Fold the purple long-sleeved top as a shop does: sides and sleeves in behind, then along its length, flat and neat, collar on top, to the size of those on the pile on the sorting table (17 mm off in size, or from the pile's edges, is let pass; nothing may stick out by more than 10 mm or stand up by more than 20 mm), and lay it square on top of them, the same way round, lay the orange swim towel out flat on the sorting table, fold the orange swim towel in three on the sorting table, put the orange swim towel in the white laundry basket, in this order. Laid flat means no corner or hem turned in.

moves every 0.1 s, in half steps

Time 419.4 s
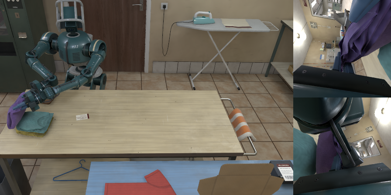C536 R313753574431516429478402500006e300731666 L313753544419520444522598502008e402746635

R505534502501500493500 L505534502499500494500
R509532500500500489500 L510534502500500491500e513500499
R518532501501498487500 L518532501501502488500
R525526502501498487500 L526526499501502487500
R528524503501498488500 L527524501501504487500
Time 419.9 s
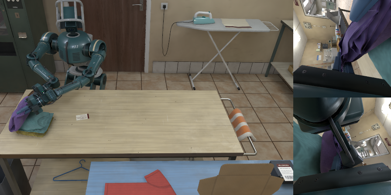C536 R317761574434523428468405499006e301735666 L317762545421528445531595503008e405746635

R529524502500500489500 L529522502501504487500
R527524501499500487500 L528524503503502488500
R527524501501498487500 L529526500501502487500
R525526502502498486500 L527528501500504485500
R525528502500498485500 L527528501501502487500
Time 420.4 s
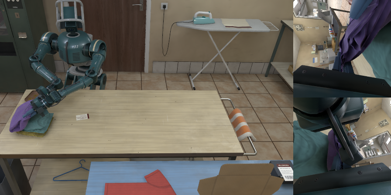C536 R323767574438530428459409497006e305739666 L324768545423537447541591503008e410746634

R527528501500498485500 L525528502502502486500
R525528502501500487500 L524528500502502484500
R524526500502500486500 L524528500502502484500
R524528500502498484500 L525528502500502485500
R525528502500498485500e511506500 L525528502500504485500
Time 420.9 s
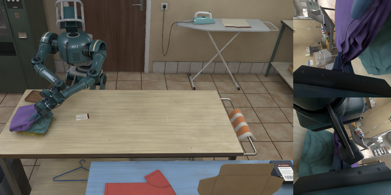C536 R330775574443539428446416496006e308743666 L331776545428548449554584503008e414746634

R525528502500498485500 L524528500502504484500
R522526501502498484500 L524528500502502484500
R521526502502498484500 L522526501502502484500
R521526502502498484500 L521526502502504484500
R518522501501498488500 L517522499501502487500
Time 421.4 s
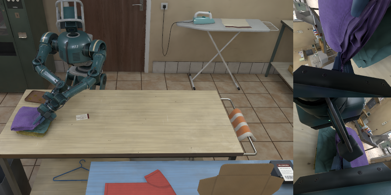C536 R336781575450547427435424495006e310745666 L337782545434557452565576502008e415746634

R513514501502500490500 L512518501500502489500
R506508499 L507512501e503494501
Le500494500
L504510498
hold
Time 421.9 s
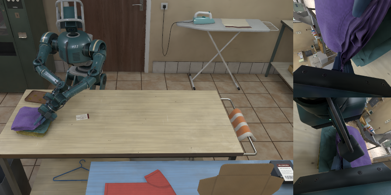C536 R337783575452549427433426494006e311746667 L337783545435558452566575502008e415745634

hold
hold
hold
hold
R502502499
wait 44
R500500500 L504508500
R500498500 L504504500
R502496499 L504502500
R504494500 L505500502
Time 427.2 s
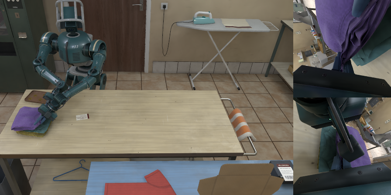C536 R337782575452549427433426494006e311746667 L338782546435559452567575502008e416745634

R508494503 L510498502
R511498504500498500500 L512500501502500499500
R511500504 L512500503501500502500
R510500502499500503500 L511502504
R510500502 L510502502
